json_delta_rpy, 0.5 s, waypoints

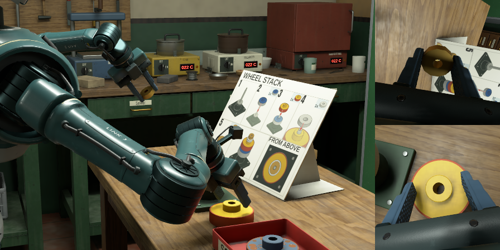R 496 -143 56, 56 24 -80, 39 -92 0, 66. L 478 345 218, 59 17 -79, 80 -8 59, 40. Base. Camera -119 -1277 513, 40 89 -22, 91 -41 0

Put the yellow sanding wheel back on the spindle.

{"right": {"position": {"x": 1.6, "y": 0.5, "z": -10.4}, "rotation": {"roll": 0.0, "pitch": -0.1, "yaw": 0.0}, "grip": 0.23}, "left": {"position": {"x": 0.0, "y": 0.0, "z": 0.4}, "grip": 0.00}, "base": {"forward": -0.2, "left": 0.0, "turn_left": 0.0}}
